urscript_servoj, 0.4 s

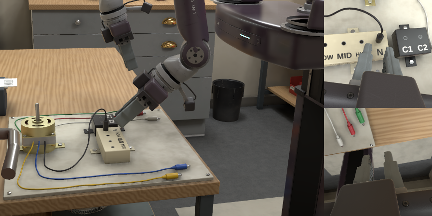R joints 6 34 23 105 -3 36 -3, 349 -225 129, -33 0 -94, 0 -100 0, 22. L joints -37 37 54 99 19 -55 4, 415 5 63, 68 -18 -71, -26 -97 0, 21. Torso joints 809. Base. Camera 606 1031 459, -25 -91 -33, -97 25 4
servoj([0.1012, 0.5980, 0.4093, 1.8343, -0.0544, 0.6296, -0.0508]) # right
rq_move(196) # right
servoj([-0.6375, 0.6422, 0.9391, 1.7349, 0.3296, -0.9564, 0.0732]) # left
rq_move(198) # left
set_torso([0.809])
set_base([0.000, 0.000, 0.0000])

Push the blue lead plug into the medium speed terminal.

servoj([0.1005, 0.5973, 0.4095, 1.8348, -0.0558, 0.6288, -0.0489]) # right
servoj([-0.4913, 0.5013, 0.8328, 1.8811, 0.0848, -0.5652, 0.0086]) # left
